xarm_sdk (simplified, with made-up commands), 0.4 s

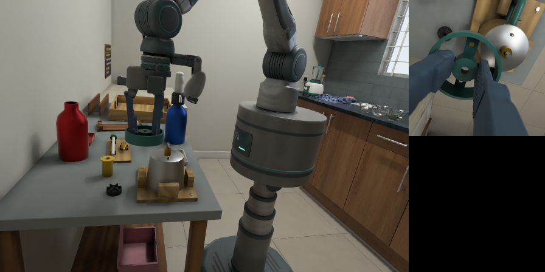R 549 244 986, 1 0 -100, -99 10 -1, 31. Base. Camera 633 806 1171, -35 -89 -31, -94 33 12
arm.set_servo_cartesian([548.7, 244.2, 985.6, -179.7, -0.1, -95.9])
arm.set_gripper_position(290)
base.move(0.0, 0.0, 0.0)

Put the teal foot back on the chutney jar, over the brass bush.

arm.set_servo_cartesian([488.5, 227.7, 986.0, -180.2, -0.1, -96.4])
arm.set_gripper_position(209)
